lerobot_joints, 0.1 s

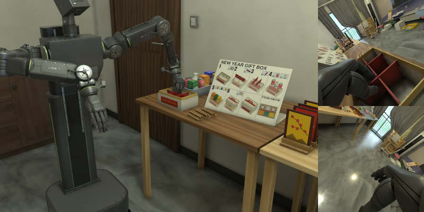R joints 101 35 -108 107 57 -67 83, 555 -90 925, 0 0 -100, 100 0 0, 81, tips 13 -10 103, 18 89 104, 3 90 105, -11 90 102, -24 88 86. L joints 156 64 98 92 68 68 37, 167 584 821, 9 -23 -97, -99 8 -11, 5, tips 13 -30 105, 20 -49 106, 5 -46 105, -9 -36 47, -18 -35 43. Torso joints 667. Base. Camera 1550 -498 1386, -77 53 -35, 57 82 -2
{"right_j1.pos": 101.0, "right_j2.pos": 34.6, "right_j3.pos": -108.0, "right_j4.pos": 107.3, "right_j5.pos": 57.4, "right_j6.pos": -67.4, "right_j7.pos": 83.0, "right_grip.pos": 100, "right_thumb_x.pos": 12.5, "right_thumb_y.pos": -10.4, "right_thumb_z.pos": 103.3, "right_index_x.pos": 17.8, "right_index_y.pos": 89.0, "right_index_z.pos": 104.3, "right_middle_x.pos": 3.3, "right_middle_y.pos": 89.6, "right_middle_z.pos": 105.3, "right_ring_x.pos": -10.5, "right_ring_y.pos": 89.9, "right_ring_z.pos": 102.2, "right_little_x.pos": -23.7, "right_little_y.pos": 87.8, "right_little_z.pos": 85.8, "left_j1.pos": 155.8, "left_j2.pos": 63.7, "left_j3.pos": 98.3, "left_j4.pos": 92.3, "left_j5.pos": 67.7, "left_j6.pos": 68.3, "left_j7.pos": 36.7, "left_grip.pos": 6, "left_thumb_x.pos": 12.6, "left_thumb_y.pos": -29.9, "left_thumb_z.pos": 104.6, "left_index_x.pos": 20.0, "left_index_y.pos": -49.1, "left_index_z.pos": 105.7, "left_middle_x.pos": 4.9, "left_middle_y.pos": -45.6, "left_middle_z.pos": 105.3, "left_ring_x.pos": -8.7, "left_ring_y.pos": -35.5, "left_ring_z.pos": 47.3, "left_little_x.pos": -18.3, "left_little_y.pos": -35.3, "left_little_z.pos": 43.0, "t1.pos": 667.1, "forward.pos": 0.0, "left.pos": 0.0, "turn_left.pos": 0.0}

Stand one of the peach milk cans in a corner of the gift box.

{"right_j1.pos": 101.0, "right_j2.pos": 34.6, "right_j3.pos": -108.0, "right_j4.pos": 107.3, "right_j5.pos": 57.4, "right_j6.pos": -67.4, "right_j7.pos": 83.0, "right_grip.pos": 100, "right_thumb_x.pos": 12.5, "right_thumb_y.pos": -10.3, "right_thumb_z.pos": 103.3, "right_index_x.pos": 17.8, "right_index_y.pos": 89.0, "right_index_z.pos": 104.3, "right_middle_x.pos": 3.3, "right_middle_y.pos": 89.6, "right_middle_z.pos": 105.3, "right_ring_x.pos": -10.6, "right_ring_y.pos": 89.9, "right_ring_z.pos": 102.2, "right_little_x.pos": -23.7, "right_little_y.pos": 87.8, "right_little_z.pos": 85.8, "left_j1.pos": 155.8, "left_j2.pos": 63.6, "left_j3.pos": 98.3, "left_j4.pos": 92.4, "left_j5.pos": 67.7, "left_j6.pos": 68.3, "left_j7.pos": 36.7, "left_grip.pos": 17, "left_thumb_x.pos": 12.6, "left_thumb_y.pos": -25.9, "left_thumb_z.pos": 104.6, "left_index_x.pos": 20.1, "left_index_y.pos": -52.8, "left_index_z.pos": 105.7, "left_middle_x.pos": 4.4, "left_middle_y.pos": -51.8, "left_middle_z.pos": 105.3, "left_ring_x.pos": -8.7, "left_ring_y.pos": -34.5, "left_ring_z.pos": 50.9, "left_little_x.pos": -18.3, "left_little_y.pos": -34.7, "left_little_z.pos": 45.5, "t1.pos": 667.1, "forward.pos": -0.3, "left.pos": 0.2, "turn_left.pos": 0.0}
